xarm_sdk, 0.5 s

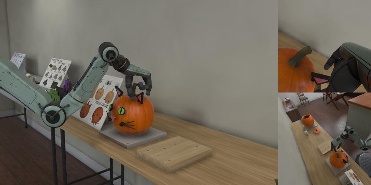R 745 61 979, 17 12 -98, 87 44 21, 39, tips 19 16 148, 20 95 150, 8 53 89, -13 48 80. Base. Camera 661 -1173 1244, 6 98 -20, 100 -6 1
arm.set_servo_cartesian([744.5, 60.7, 979.0, 167.8, -1.8, 117.4])
arm.set_gripper_position(286)
arm.move_thumb(19.2, 16.2, 148.4)
arm.move_index(19.7, 95.4, 149.9)
arm.move_middle(8.3, 52.6, 89.1)
arm.move_ring(-13.3, 48.2, 79.5)
base.move(0.0, 0.0, 0.0)

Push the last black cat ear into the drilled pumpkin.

arm.set_servo_cartesian([743.2, 40.8, 1017.8, 166.1, -0.8, 116.5])
arm.move_thumb(19.1, 16.3, 148.4)
arm.move_index(19.1, 96.1, 149.7)
arm.move_middle(8.3, 52.6, 89.3)
arm.move_ring(-13.3, 48.2, 79.6)
base.move(-0.2, 0.0, 0.0)
